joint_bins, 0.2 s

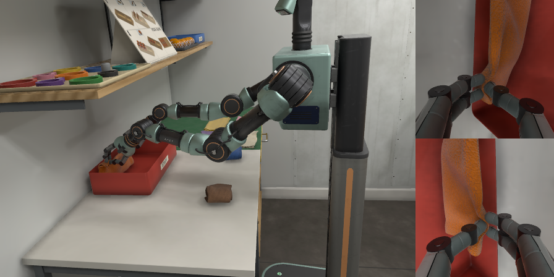R joints 55 -13 37 -1 -42 -3, 834 -63 121, 75 20 -63, 63 9 77, 0, tips 0 -7 145, 12 8 147, -12 8 147. L joints 43 -11 58 -8 -50 9, 807 114 122, 78 -9 -62, -62 -9 -78, 0, tips 0 7 145, 12 -8 147, -12 -8 146. Torso joints 672. Base. Camera 0 1217 630, 31 -90 -32, -95 -30 -7

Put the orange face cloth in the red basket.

129 128 124 127 121 129 0 128 128 128 128 128 128 128 128 128 129 128 125 127 121 132 0 128 128 128 128 128 128 128 128 128 128 128 128 128
